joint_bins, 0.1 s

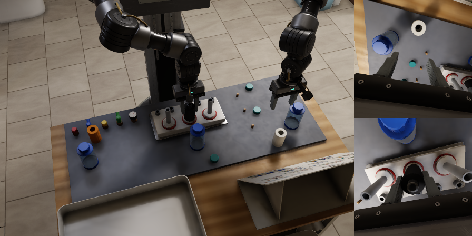R joints 94 -7 -117 92 -63 -5 4, 478 28 111, 14 1 -99, 10 -100 0, 42. L joints 105 37 -123 87 -67 13 -35, 574 350 188, 0 0 -100, 10 -99 0, 62. Torso joints 851. Base. Camera 1305 -131 1200, -59 8 -81, 16 99 -3

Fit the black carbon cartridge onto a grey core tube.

128 128 128 128 128 128 128 129 128 128 128 128 128 128 128 144 128 128 128 128
